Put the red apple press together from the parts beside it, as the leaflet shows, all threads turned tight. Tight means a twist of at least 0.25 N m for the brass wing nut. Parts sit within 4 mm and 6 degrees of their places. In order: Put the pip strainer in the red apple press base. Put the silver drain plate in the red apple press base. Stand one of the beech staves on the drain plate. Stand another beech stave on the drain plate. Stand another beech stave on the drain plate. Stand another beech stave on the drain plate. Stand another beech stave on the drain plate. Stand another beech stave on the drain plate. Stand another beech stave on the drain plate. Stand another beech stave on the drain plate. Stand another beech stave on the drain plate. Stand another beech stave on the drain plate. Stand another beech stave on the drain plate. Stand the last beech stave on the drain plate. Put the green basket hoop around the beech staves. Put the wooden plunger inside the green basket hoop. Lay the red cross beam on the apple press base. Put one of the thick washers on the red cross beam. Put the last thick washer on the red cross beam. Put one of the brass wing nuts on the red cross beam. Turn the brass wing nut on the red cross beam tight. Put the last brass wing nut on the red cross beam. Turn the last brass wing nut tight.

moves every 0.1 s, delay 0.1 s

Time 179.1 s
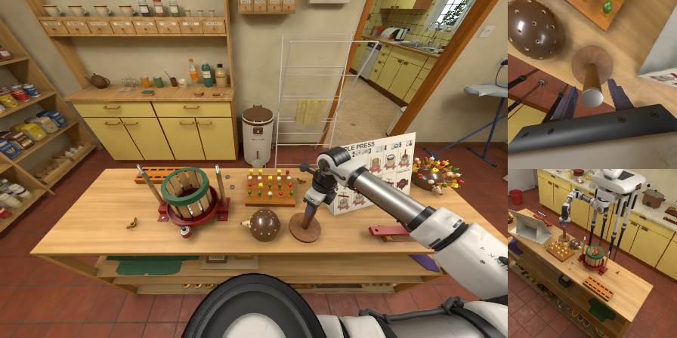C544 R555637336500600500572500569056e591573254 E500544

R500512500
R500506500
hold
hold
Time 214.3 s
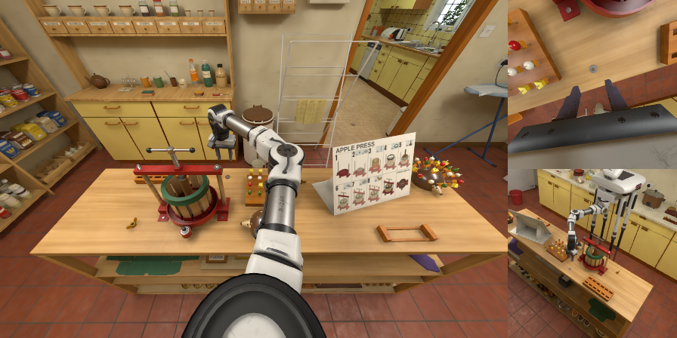C544 R467642409500600500401500511046e521582337 E500544

R500538501
R500523500
R500511499
R500504500
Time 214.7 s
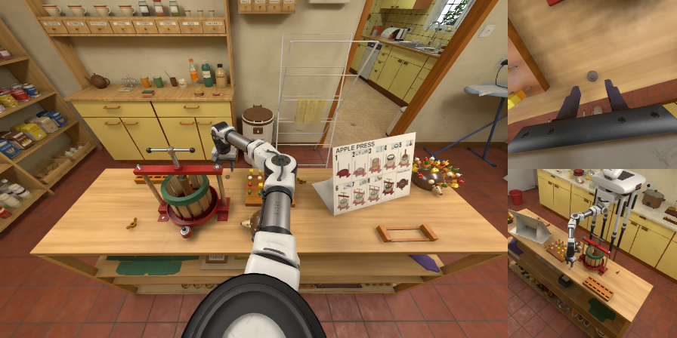C544 R467656410500600500401500511046e520588337 E500544

R500501500
hold
R500500500
hold
R500501500
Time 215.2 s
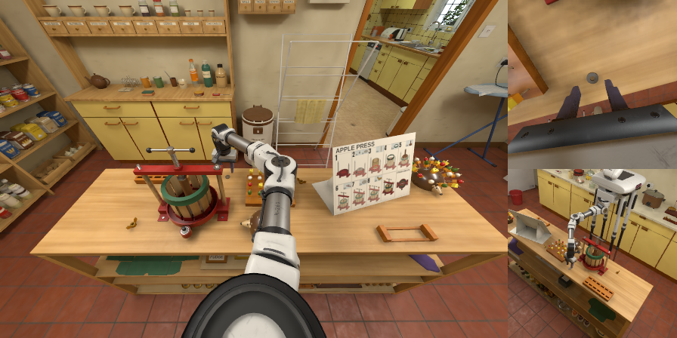C544 R467657410500600500401500511046e520588337 E500544

R500509500
R500518499
R499522499
R500520499
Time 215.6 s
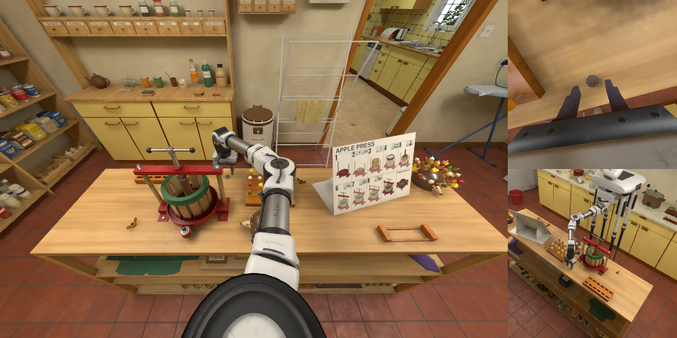C544 R467663409500600500401500511046e519591337 E500544

R500513500
R500507500
hold
hold
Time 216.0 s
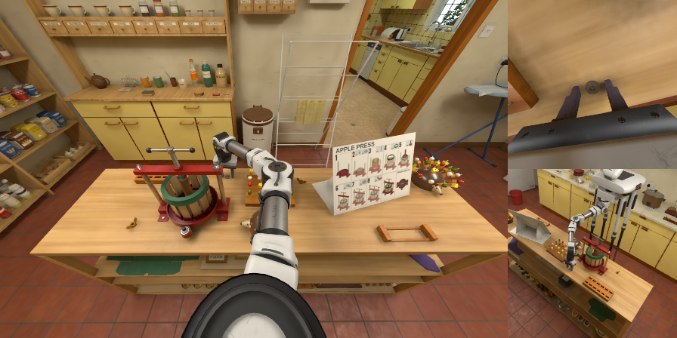C544 R467667409500600500401500511046e519593336 E500544

R500500500500500500460
R500500500500500500460
R500500500500500500460
R500500500500500501460
R500500500500500501471
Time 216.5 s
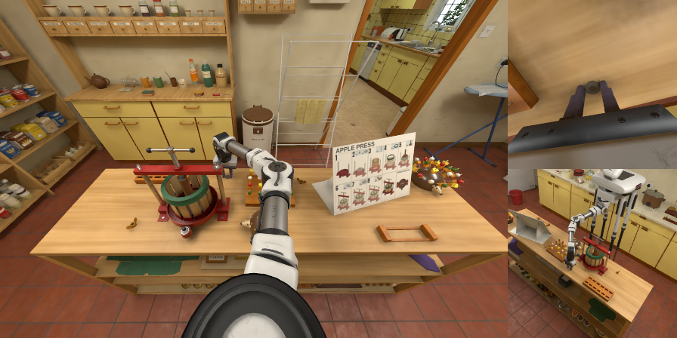C544 R467667409500600500401500511024e519593336 E500544

R500500500500500500500
hold
hold
R500492500
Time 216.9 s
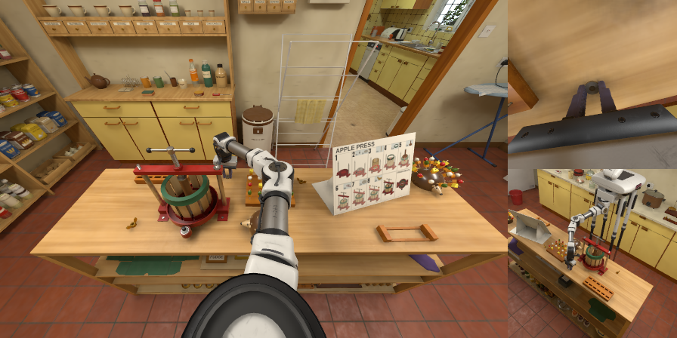C544 R467667409500600500401500511023e519593336 E500544

R500482500
R500469500
R499460499500499500500
R490455496500496500500
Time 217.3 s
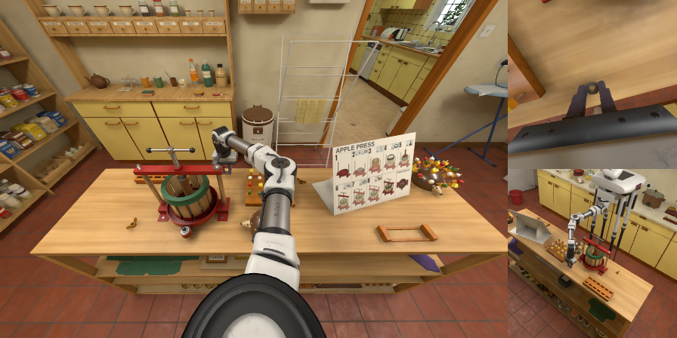C544 R467655409500600501401500510023e521586337 E500544

R480454493499493500500
R472456490499490499500
R467458489500489499500
R461460487500487500500
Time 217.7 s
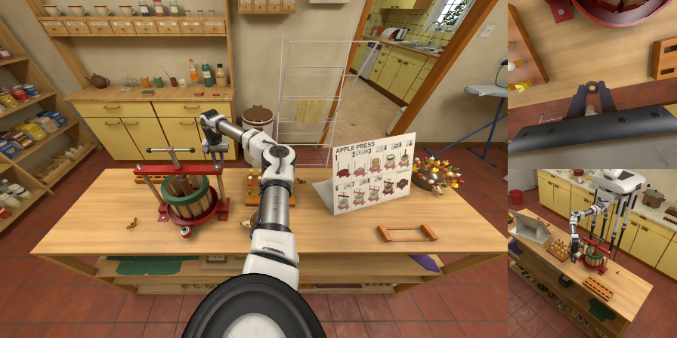C544 R456635405500600500400500497023e516576338 E500544

R457463486500485500500
R455465483500484500500
R455465479500484500500
R456464476500483500500
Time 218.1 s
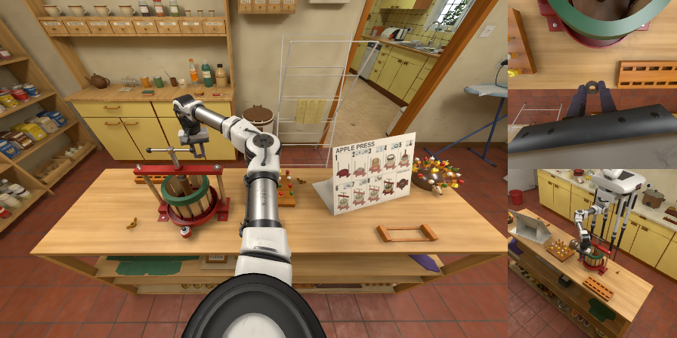C544 R436619398500600500404500473023e504568338 E500544

R458465473500483500500
R461465470500483500500
R463465467500483500500
R466466463500483500500
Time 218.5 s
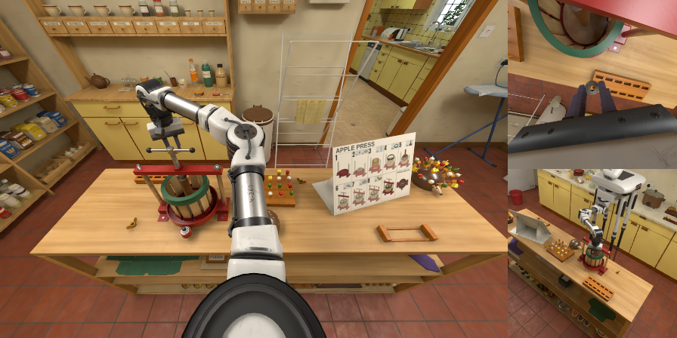C544 R419604385500600501414500449023e494561337 E500544

R468467461499484500500
R470470462499484500500
R472474464500485500500
R477485470500488500500
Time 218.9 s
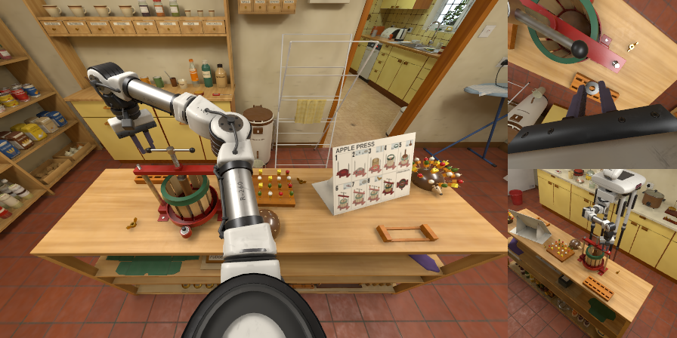C544 R405591369500600500428500430023e486554334 E500544

R483496478500491500500
R491507488
R497512496
R500510500
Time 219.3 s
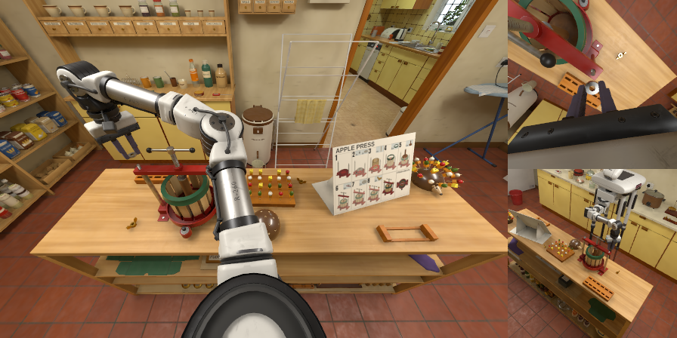C544 R400592362500600500434500425023e483555334 E500544

R500505501
R500502501500499500500
hold
hold
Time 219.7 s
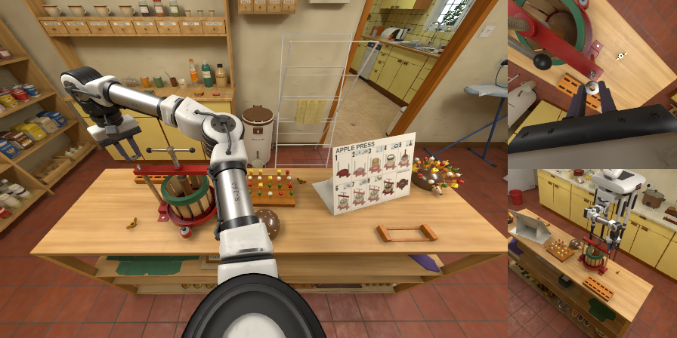C544 R400593363500600500435500424023e484555334 E500544

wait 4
R503504496
R505508492
R505509492
R504508493
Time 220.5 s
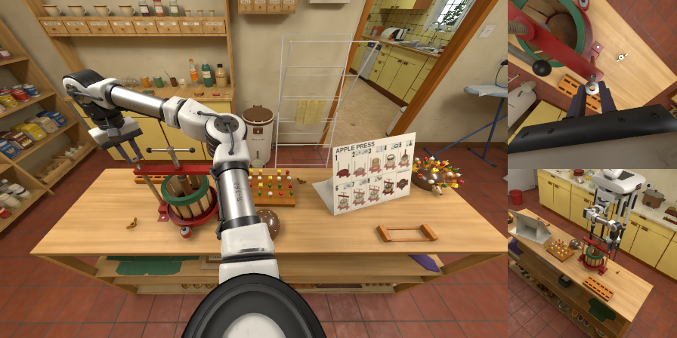C544 R402596360500600501435501424023e487556335 E500544

R502507497
R500506501
R499506502
R498506501
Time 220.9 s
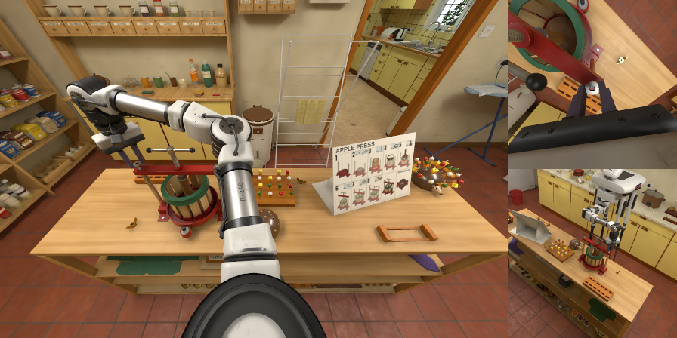C544 R402599360500600500435500424023e488558335 E500544

R499505500
R500503499
R501502499
hold
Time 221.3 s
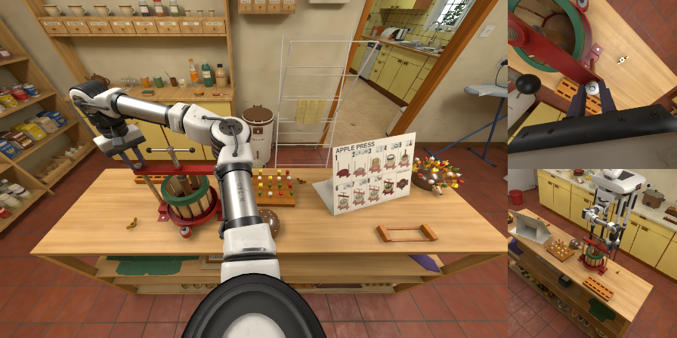C544 R402600360500600500435500424023e488559336 E500544

hold
hold
R500503500
R500506500
R500505500
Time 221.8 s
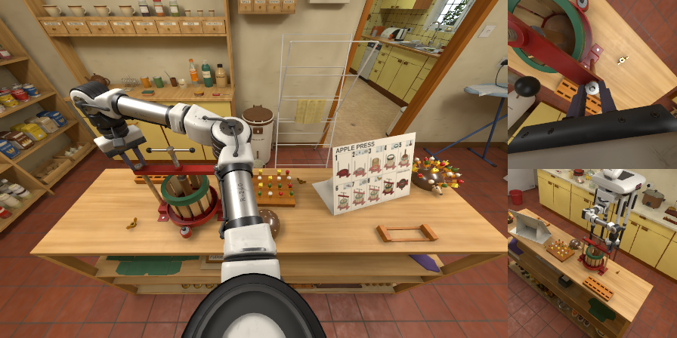C544 R402601360500600500435500424023e488559336 E500544

R500503500500500500513
hold
hold
hold
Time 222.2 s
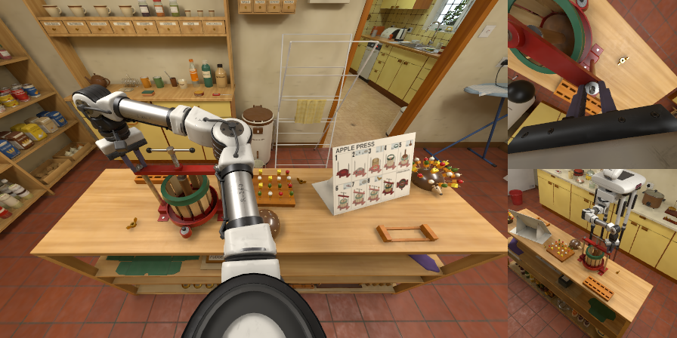C544 R402603360500600500435500424023e488560336 E500544

hold
hold
R500499500
R500492500
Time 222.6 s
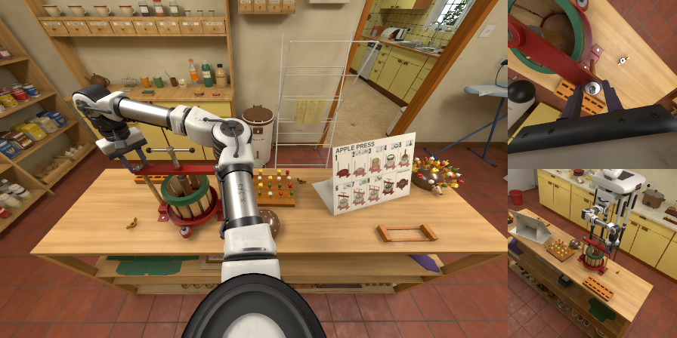C544 R402602360500600500435500424036e488560336 E500544

R499484500500501500500
R497478498500502500500
R494478495500505500508
R484488489500513500500
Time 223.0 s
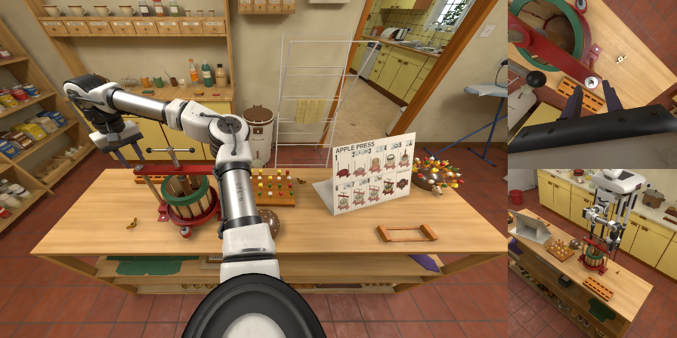C544 R401594359500600500432500427036e486555334 E500544

R473502481500521500500
R464515474500528500500
R460525471500532500500
R463537473500530500500e471519495
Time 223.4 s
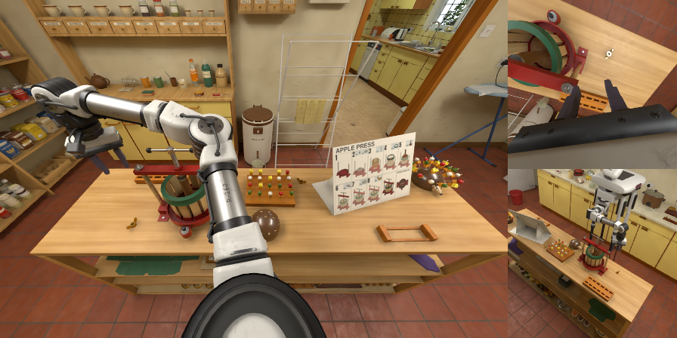C544 R386599348500600500409501458044e474556332 E500544

R469548478500525501500
R478555484500518501500
R486559490500512500500
R492561494500507500500
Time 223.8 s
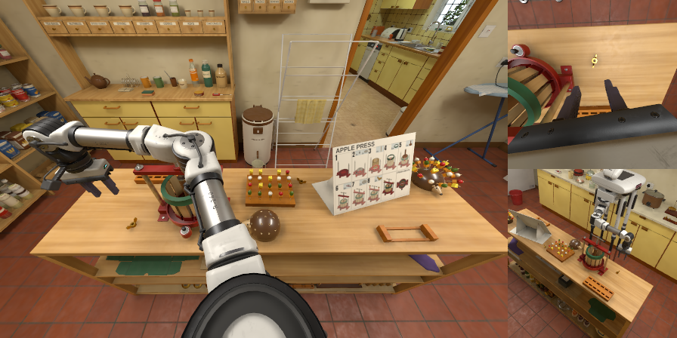C544 R376623341501600500401501486044e466568331 E500544

R496562497500503501500
R499559499
R500553500
R500539500
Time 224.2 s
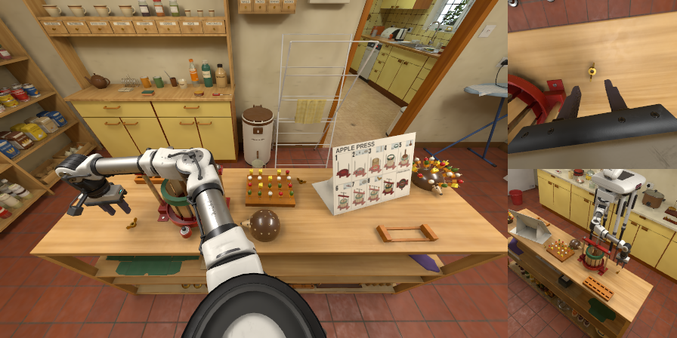C544 R375648340500600500401500489044e465581331 E500544

R500524500
R500511500
R501505500
hold
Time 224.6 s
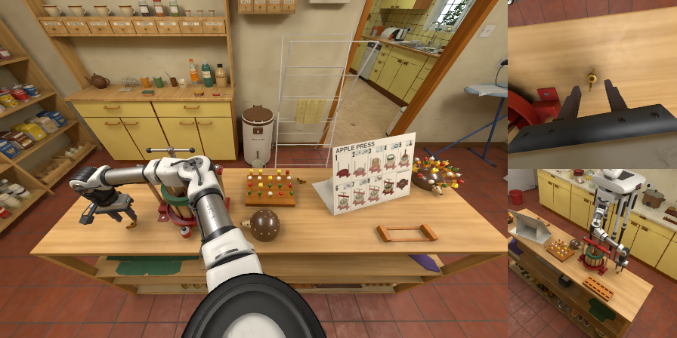C544 R375655340500600501401500489044e464584331 E500544

hold
hold
R500505500499501500500
R500512499
R501519499500501500500
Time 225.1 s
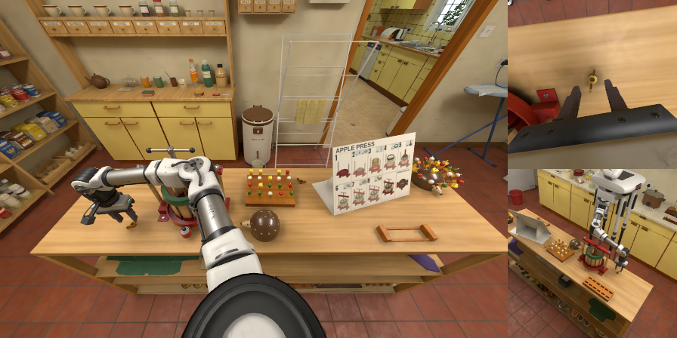C544 R375658340500600500401500490044e464586331 E500544

R501521499
R500517500500501500500
R500512500
R500507500
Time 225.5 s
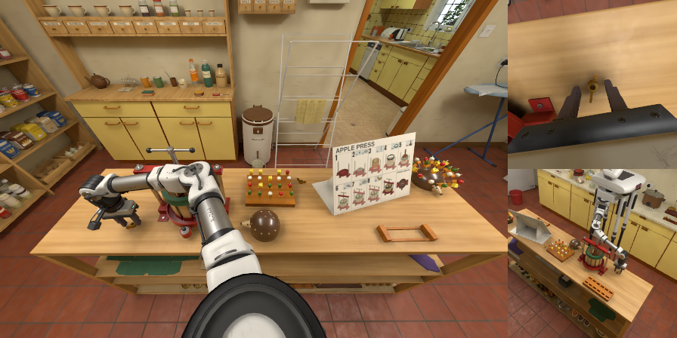C544 R376665340500600500400500491044e464589331 E500544

hold
R500501500
R500500500500500500460
R500500500500500500460
R500500500500500500460
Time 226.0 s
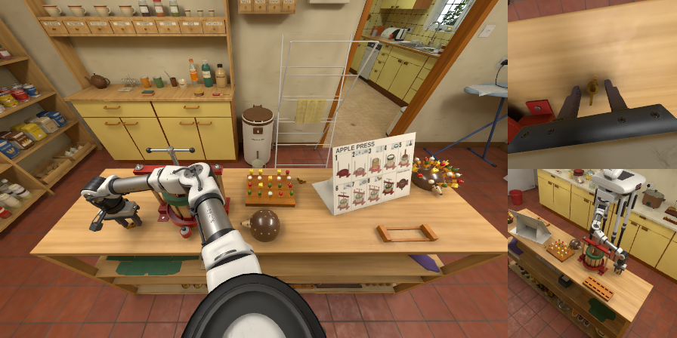C544 R376666340500600500400500491043e464590330 E500544

R500500500500500500460
R500500500500500500472
hold
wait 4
R500492500
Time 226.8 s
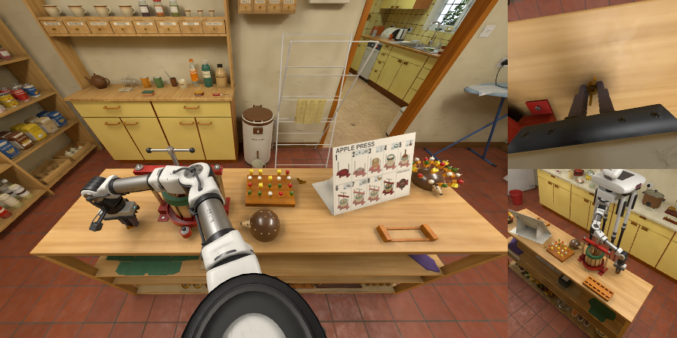C544 R376666340500600500400500491019e464590330 E500544

R500482500
R500470500
R500461500
R500456500
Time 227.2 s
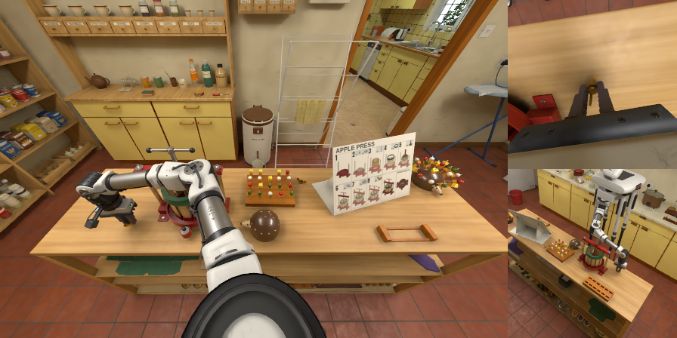C544 R375657340500600500400500491019e465583331 E500544

R500456500
R501456501
R502456502500501500500
R503454502500504500500
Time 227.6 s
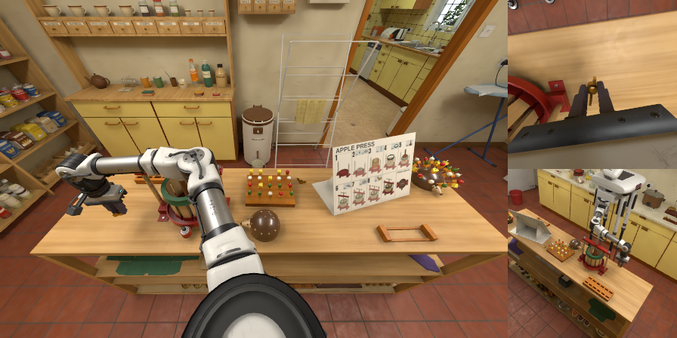C544 R376637340500600500400500491019e466573332 E500544

R506453504500507499500
R510453508500510499500
R513453511500514500500
R519453515500520500500
